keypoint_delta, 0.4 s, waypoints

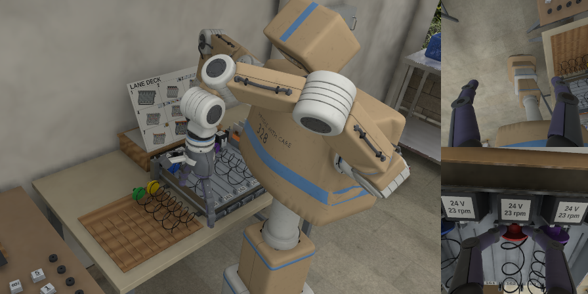R 3 1019 1517, 2 100 -2, 73 0 69, 27, tips 0 -22 145, 0 21 146. L 0 611 702, 0 100 0, -47 0 88, 126, tips 0 75 146, 0 -74 147. Base. Camera 1105, 5 55 83, 100 -9 0

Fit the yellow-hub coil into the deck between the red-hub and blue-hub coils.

R475456476491500493506501507t500496501i500506500 L501499499500501501500501501 B500500500
